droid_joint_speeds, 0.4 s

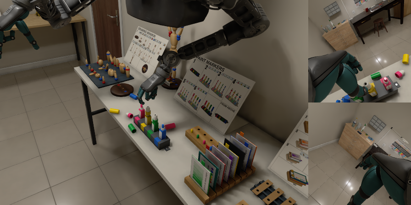R joints 45 36 -42 123 33 -101 52, 511 -141 1303, 0 0 -100, 100 0 0, 96, tips 15 -12 123, 23 106 124, 6 106 125, -10 40 66. L joints -66 6 -40 120 -66 -33 57, 61 -14 988, -3 -13 -99, -99 13 1, 46, tips 15 -16 124, 24 -77 125, 6 -77 125, -10 -40 66. Torso joints 632. Base. Camera 683 706 1585, -57 -62 -54, -74 67 1

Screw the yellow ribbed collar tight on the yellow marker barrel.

[0.00, 0.00, 0.00, 0.00, 0.00, 0.00, 0.00, 0.00, 0.000, 0.000, 0.000, 0.000, 0.000, 0.000, 0.000, 0.000, 0.000, 0.000, 0.000, 0.000, 0.21, -0.10, -0.15, -0.36, -0.51, -0.44, 0.55, 0.52, 0.000, 0.000, 0.000, 0.000, 0.000, 0.000, 0.000, 0.000, 0.000, 0.000, 0.000, 0.000, 0.001, 0.000, 0.000, 0.000]
